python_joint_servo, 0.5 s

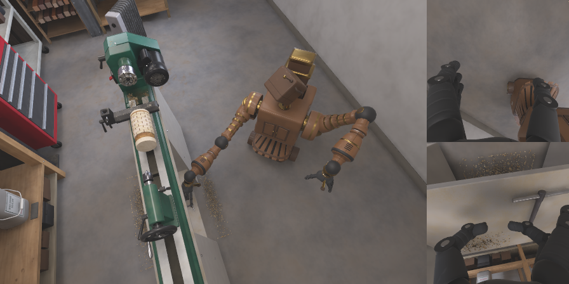R joints 72 12 30 -2 -83 -54, 821 -415 29, 32 -16 -93, 71 69 12, 32, tips 0 -26 129, 23 103 129, 0 24 130, -23 103 129. L joints -2 147 114 -36 67 -76, 435 371 238, 0 0 -100, 0 -100 0, 126, tips 0 76 145, 23 -74 147, 0 -74 147, -23 -74 147. Torso joints 128. Camera 1146 97 1682, -42 -27 -87, -45 89 -6
right.servo_j([1.258, 0.212, 0.530, -0.034, -1.442, -0.942])
right.gripper.move(0.032)
right.move_thumb(0.000, -0.026, 0.129)
right.move_index(0.023, 0.103, 0.129)
right.move_middle(0.000, 0.024, 0.130)
right.move_ring(-0.023, 0.103, 0.129)
left.servo_j([-0.043, 2.563, 1.995, -0.630, 1.175, -1.325])
left.gripper.move(0.126)
left.move_thumb(0.000, 0.076, 0.145)
left.move_index(0.023, -0.074, 0.147)
left.move_middle(0.000, -0.074, 0.147)
left.move_ring(-0.023, -0.074, 0.147)
torso.move(0.128)

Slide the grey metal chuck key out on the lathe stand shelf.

right.servo_j([1.233, 0.194, 0.572, -0.032, -1.399, -0.962])
right.gripper.move(0.028)
right.move_thumb(0.000, -0.024, 0.129)
right.move_index(0.023, 0.103, 0.130)
right.move_middle(0.000, 0.022, 0.130)
right.move_ring(-0.023, 0.103, 0.130)
left.servo_j([-0.041, 2.559, 1.996, -0.634, 1.176, -1.323])
